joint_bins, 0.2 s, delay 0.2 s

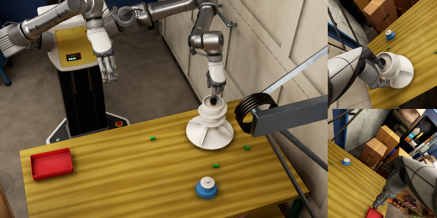R joints 118 39 -58 67 -100 102 -127, 613 12 528, 0 0 -100, 100 0 0, 104, tips 9 -10 133, 25 112 135, 7 113 135, -11 113 131. L joints 66 99 -59 118 90 -67 35, 560 469 229, -21 2 -98, -98 6 21, 23, tips 14 -23 134, 16 -76 135, 7 -47 80, -11 -44 71. Torso joints 631. Base. Camera 1828 -245 1544, -66 26 -70, 35 94 1

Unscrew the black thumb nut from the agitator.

128 128 128 128 128 128 128 255 128 128 128 128 128 128 128 128 128 128 128 128 130 122 129 123 131 127 120 56 128 128 128 129 127 128 128 128 128 128 128 128 128 128 128 128
